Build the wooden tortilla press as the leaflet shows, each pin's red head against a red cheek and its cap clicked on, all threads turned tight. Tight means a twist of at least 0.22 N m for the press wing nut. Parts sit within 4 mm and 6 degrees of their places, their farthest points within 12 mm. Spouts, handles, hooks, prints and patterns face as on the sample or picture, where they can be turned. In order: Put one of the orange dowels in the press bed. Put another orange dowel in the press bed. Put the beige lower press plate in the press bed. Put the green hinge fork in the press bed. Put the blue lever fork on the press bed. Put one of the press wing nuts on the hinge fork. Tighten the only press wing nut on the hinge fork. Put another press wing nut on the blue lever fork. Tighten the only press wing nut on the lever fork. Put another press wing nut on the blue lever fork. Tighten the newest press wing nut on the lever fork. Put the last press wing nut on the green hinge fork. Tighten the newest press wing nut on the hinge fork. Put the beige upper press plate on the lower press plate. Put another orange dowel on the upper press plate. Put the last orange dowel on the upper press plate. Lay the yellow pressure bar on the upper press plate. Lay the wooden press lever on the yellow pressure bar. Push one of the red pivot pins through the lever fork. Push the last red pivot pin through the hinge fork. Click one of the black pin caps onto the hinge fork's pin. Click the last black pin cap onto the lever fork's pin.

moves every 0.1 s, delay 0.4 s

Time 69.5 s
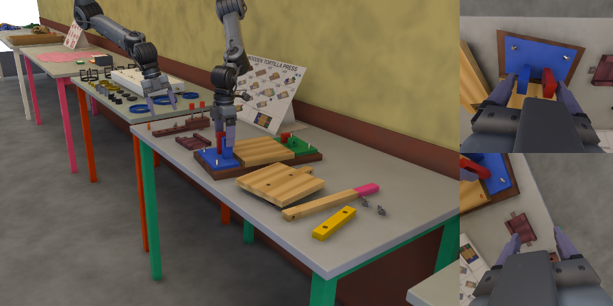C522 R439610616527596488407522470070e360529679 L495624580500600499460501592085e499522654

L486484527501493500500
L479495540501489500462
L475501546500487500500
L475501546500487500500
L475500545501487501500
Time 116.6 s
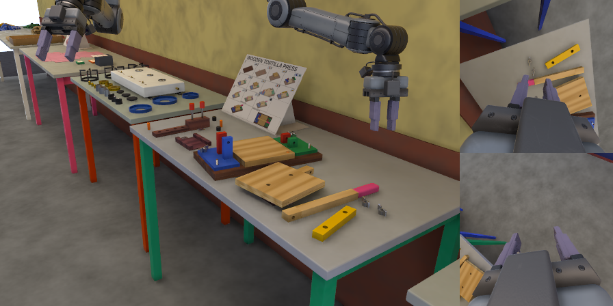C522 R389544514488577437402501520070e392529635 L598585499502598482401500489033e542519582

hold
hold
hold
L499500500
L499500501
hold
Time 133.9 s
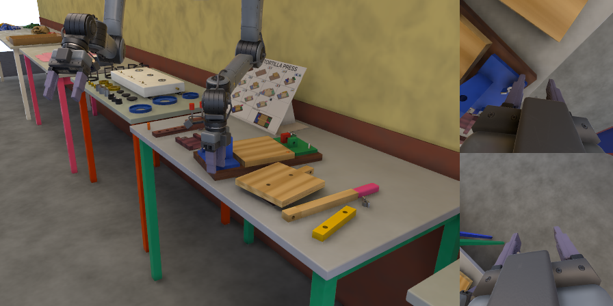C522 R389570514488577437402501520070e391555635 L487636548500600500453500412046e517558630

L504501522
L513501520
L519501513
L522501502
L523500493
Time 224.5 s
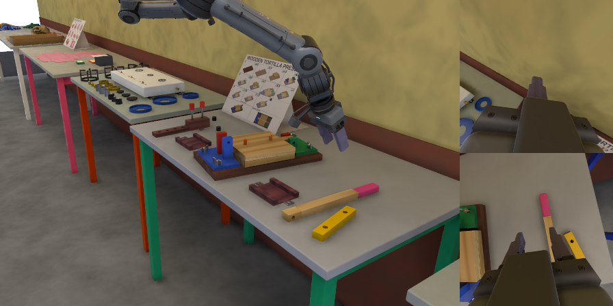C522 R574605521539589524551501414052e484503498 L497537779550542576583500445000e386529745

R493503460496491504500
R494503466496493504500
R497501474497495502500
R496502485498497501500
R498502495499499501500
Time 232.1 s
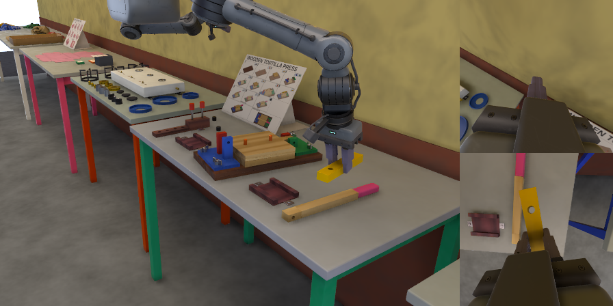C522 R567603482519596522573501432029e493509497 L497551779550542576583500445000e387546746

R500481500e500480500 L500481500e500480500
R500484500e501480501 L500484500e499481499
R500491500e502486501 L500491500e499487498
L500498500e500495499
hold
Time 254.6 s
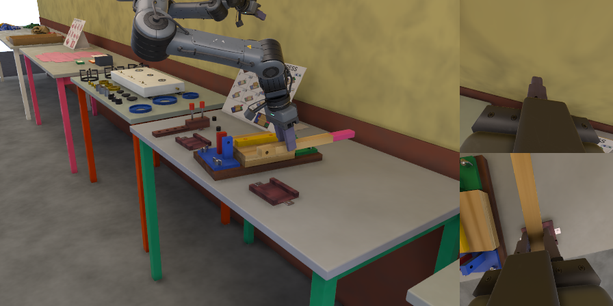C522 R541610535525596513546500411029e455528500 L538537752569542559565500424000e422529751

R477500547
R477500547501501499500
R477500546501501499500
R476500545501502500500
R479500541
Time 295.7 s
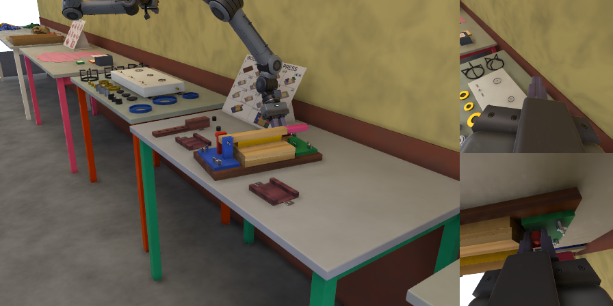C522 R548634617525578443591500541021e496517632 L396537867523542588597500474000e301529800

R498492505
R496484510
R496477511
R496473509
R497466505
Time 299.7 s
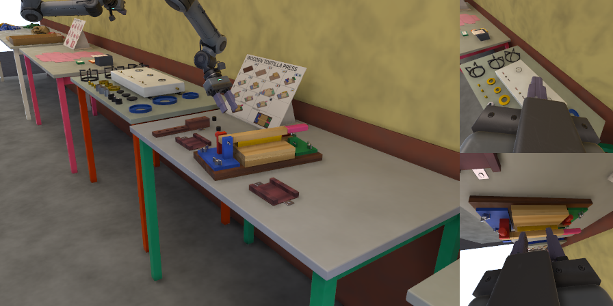C522 R499610626546575452573500569040e460507603 L356537841523542588597500474000e262529774

R485500552499483498500e500514528
R485500552499483498500e499512530
R485500553499483497500e497513528
R484500553499483497500e494513522
R484500552500484498500e495510517
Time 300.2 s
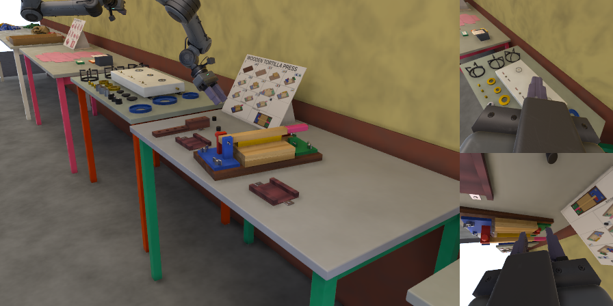C522 R490610655562572467547500588040e460517616 L356537842523542588597500474000e262529774

R484502552500484498500e501502520
R484506551500484498500
R486516544500486498500
R489526535500488498500
R493535522500492499500
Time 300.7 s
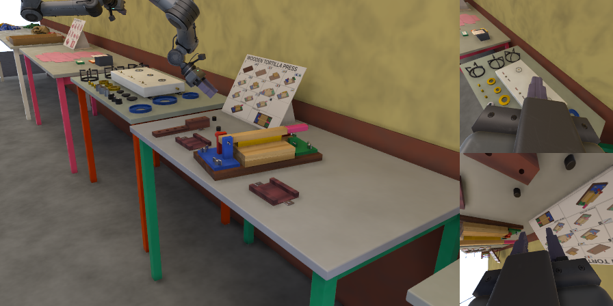C522 R481610685572568488517500599040e458524630 L356537841523542588597500474000e262529774

R496539511500496500500
R498534504
R500525501
R500513499
R499504499
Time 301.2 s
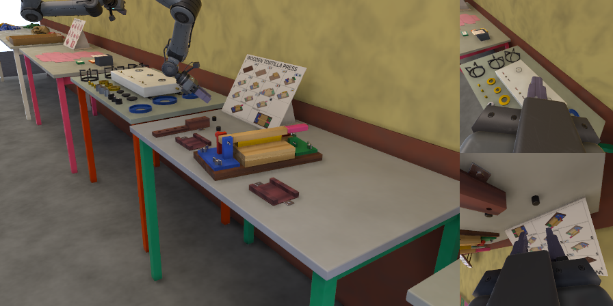C522 R476623704576565503495501600040e459521652 L356537842523542588597500474000e262529774

hold
hold
R504506501501499500500
R507513502501499501500
R508517503
R508518502
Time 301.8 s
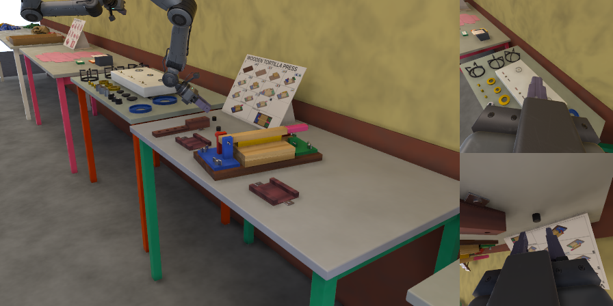C522 R475632705576565504495501600040e455524659 L356537841523542588597500474000e262529774

R506516501
R505512500
R503507499
hold
hold
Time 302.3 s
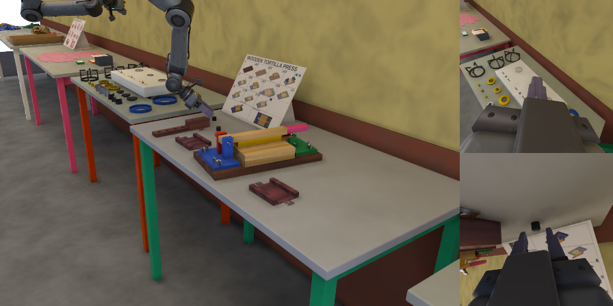C522 R479639706575566505494500600040e452526663 L356537841523542588597500474000e262529774

R500500501500500500460
hold
R500500500
hold
hold
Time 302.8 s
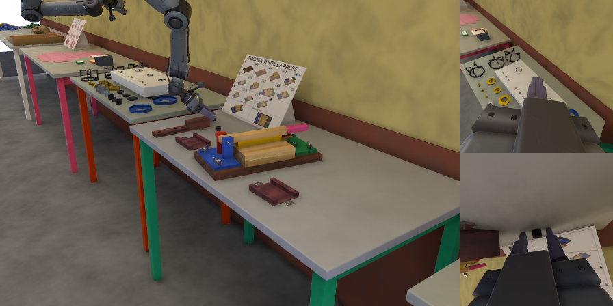C522 R480643706575566505494500600040e450528664 L356537841523542588597500474000e262529774

hold
hold
hold
hold
hold
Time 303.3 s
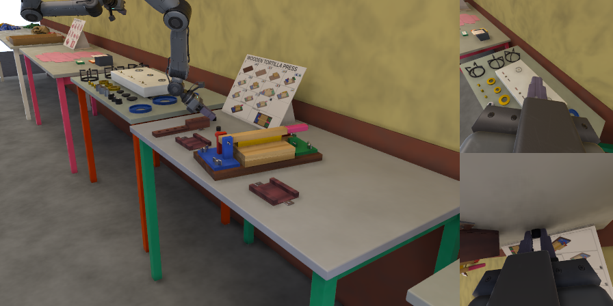C522 R480643706575566505494500600019e449528664 L356537841523542588597500474000e262529774

R500488500
R500474499
R501461499
R500454499
R500451499e517482478
R500453499499501499500
R500462500
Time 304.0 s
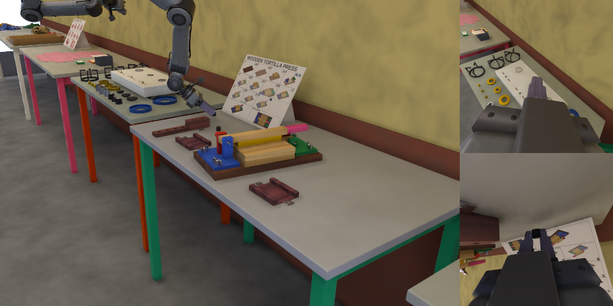C522 R480635706575566505494500600018e453524662 L356537841523542588597500474000e262529774

R500474499
R500486499
hold
hold
hold
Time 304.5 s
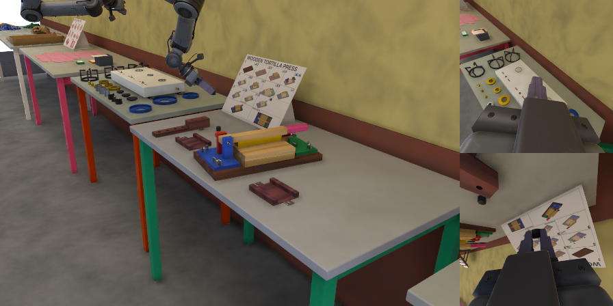C522 R480611705575566504494500600018e462516649 L356537841523542588597500474000e262529774

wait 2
B502499497
B508495487
B515490474
B522485461
B529480449
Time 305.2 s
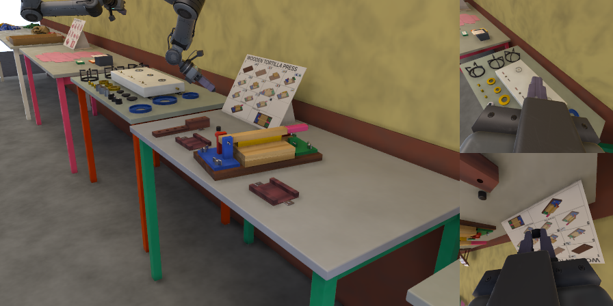C522 R480609705575566504495500600018e463516647 L356537841523542588597500474000e262529774

B534476440
B537473434
B539471430
B540470427
R501500500 B539471429
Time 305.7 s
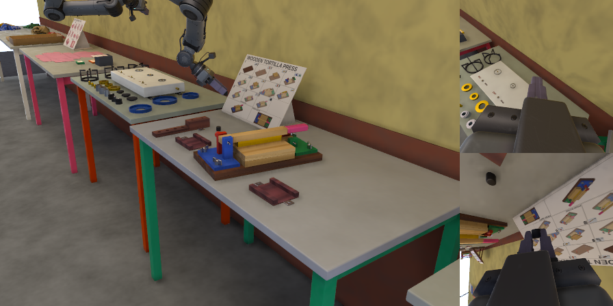C522 R496609687575566493509500600018e470516635 L393537840535542584592501461000e286529784

B537473433
B534475439
B530479447
B524484458
B516489471
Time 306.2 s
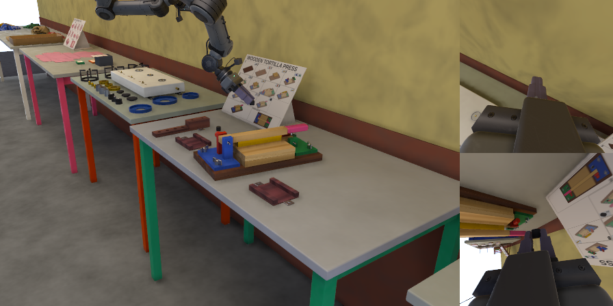C522 R522609647570566473535500594018e482516604 L464537821557542571578500438000e345529797

B508494484
hold
hold
hold
hold
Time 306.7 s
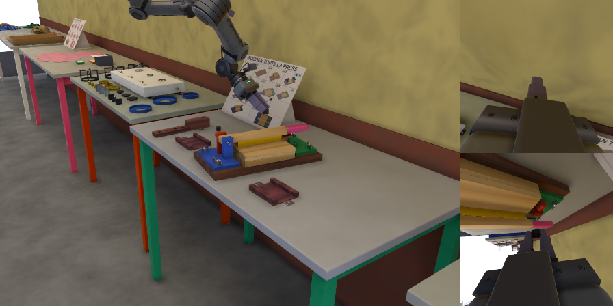C522 R532609619565566462550500586018e485516581 L503537801567542561567500426000e386529797

hold
hold
R497501492502505503500
R494501484504510507500
R491502479506513509500
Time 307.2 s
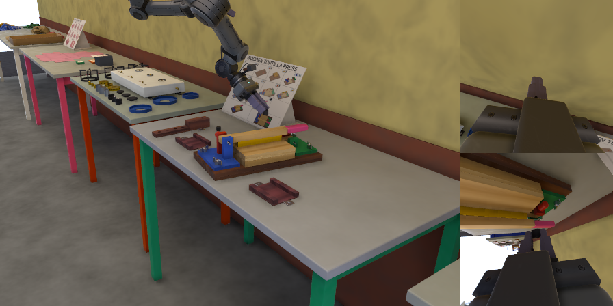C522 R532609619565566462551500586018e485516580 L503537801568542560566500425000e388529796

R491501478507514508500
R492501478507515508500
R492501479507515508500
R491502480508514508500
R491502480508514507500
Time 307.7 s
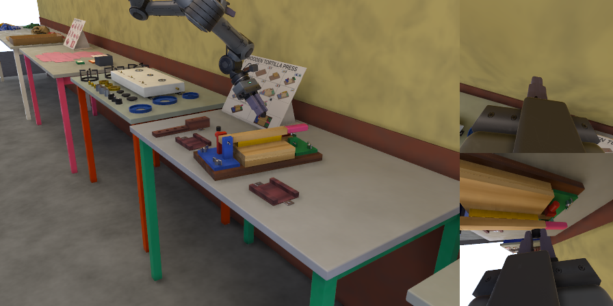C522 R529609612551575458563500577018e481519575 L503537801568542560566500425000e388529796

R492501480509514506500
R492500481509514506500
R491501480509514506500
R491501481510514505500
R492501481511514505500
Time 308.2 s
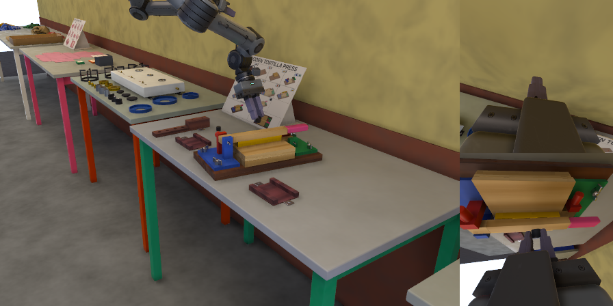C522 R524610600528587459582500557018e476519569 L503537801568542560566500425000e388529796

R493500481511514504500
R493500482510514503500
R493500482510514503500
R493500482511514502500
R494500482512514501500
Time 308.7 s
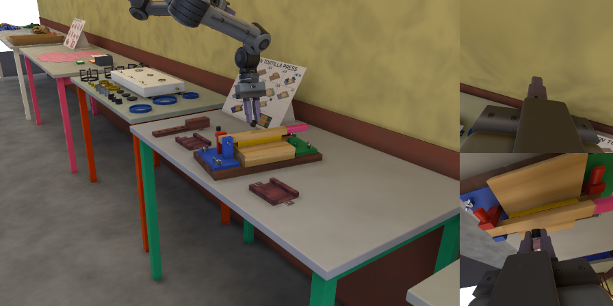C522 R519611589509596472595501533018e471515558 L503537801568542560566500425000e388529796

R494500482511514501500
R494500482511514501500
R495500482511514500500
R495499482511515499500
R495499482511515498500
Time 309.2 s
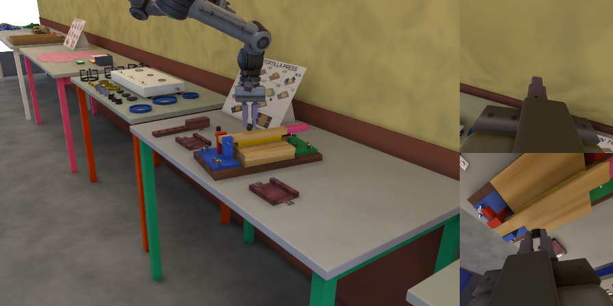C522 R515611579500600491600501506018e463509548 L503537801568542560566500425000e388529796

R495499482511514497500
R495499482511514497500
R496499482511514497500
R497499481510514496500
R497499481510514495500
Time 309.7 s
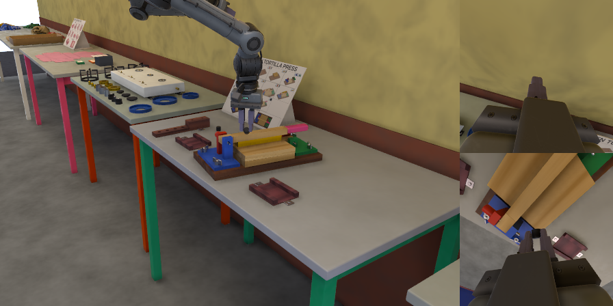C522 R513610569502599512597501478018e455502540 L504537801568542560566500425000e388529796

R496499481510514494500
R497499481509514494500
R497499481509514494500
R497501481509514493500
R497503480509514493500
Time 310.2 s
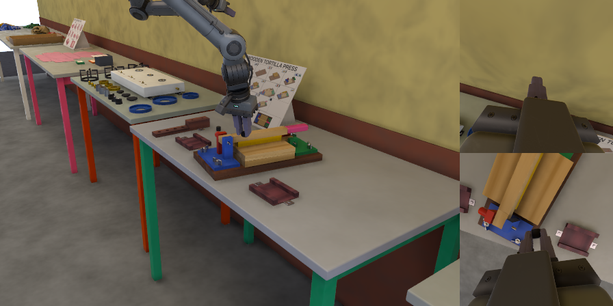C522 R511610559515594530588501453018e446493533 L503537801568542560566500425000e388529796

R498506480508514492500
R499510480507514492500
R498516481507514492500
R498527484505511493500
R498537488503508494500
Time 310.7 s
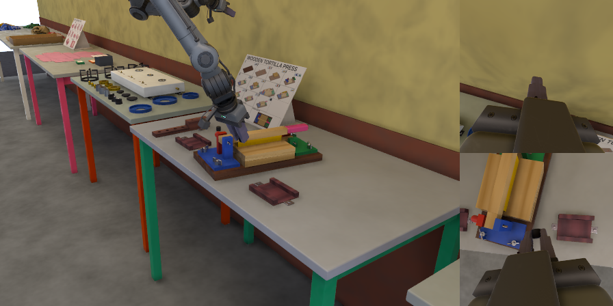C522 R509610548535585539572501431018e442487531 L503537801568542560566500425000e388529796

R499541494502505496500
R500541498e502544520
R501535500
R502525501
R500514500
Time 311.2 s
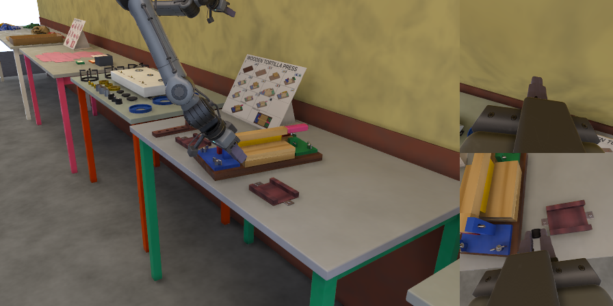C522 R508625539553576538557501418018e437502533 L503537801568542560566500425000e388529796

hold
hold
hold
R500506501
R500512501500501500500
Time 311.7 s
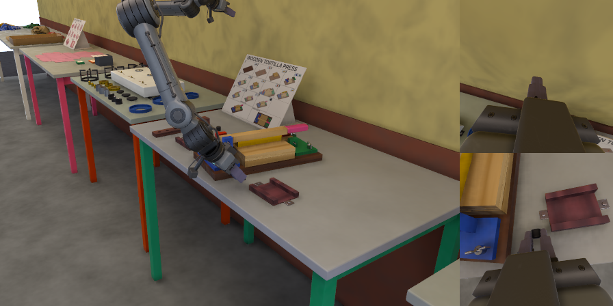C522 R508639539554575538556501417018e439520542 L503537801568542560566501425000e388529796

R500511501
R501507500500500500510
R501504499500500500500
hold
hold
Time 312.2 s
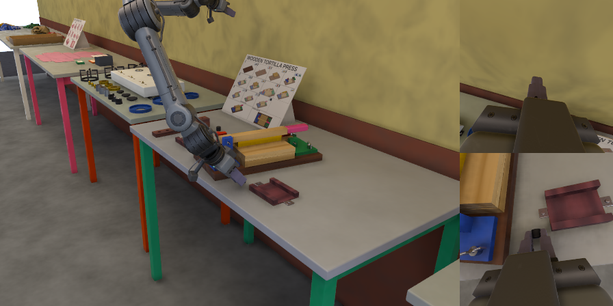C522 R508642539554575537556501417018e439523545 L503537801568542560566500425000e388529796

hold
hold
R500500501499500501500
R500501500496500506500
R500501499493500510500
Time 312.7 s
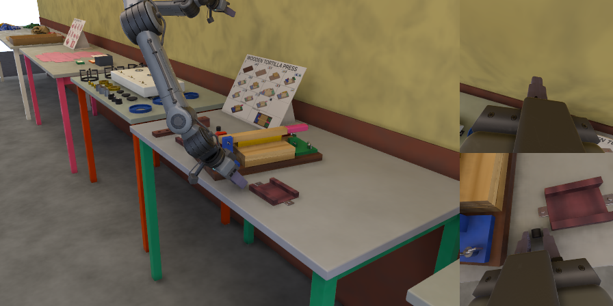C522 R508643539555575537556501417028e439525547 L503537801568542560566500425000e388529796

R501500499492500512500
R499501500491500514500
R499501500491500514500
R499501499491500513500
R499502499491500513500
